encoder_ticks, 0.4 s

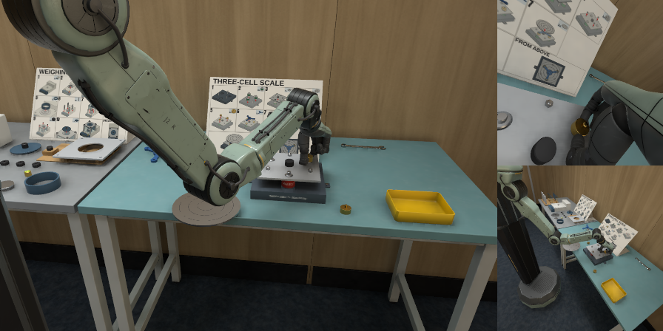R joints -18 29 83 6 -73 -8, 725 249 919, 4 2 -100, 90 44 4, 14, tips 22 32 128, 23 77 130, 8 52 88, -14 48 78. Torso joints 675. Base. Camera 19 -536 1405, 47 77 -44, 86 -52 0
1845,2379,2987,2112,1222,1954,14,22,32,128,23,77,130,8,52,88,-14,48,78,675,0,0,2048

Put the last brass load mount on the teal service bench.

1844,2383,2998,2111,1208,1956,0,23,40,126,24,69,127,8,52,82,-14,48,73,675,0,0,2048
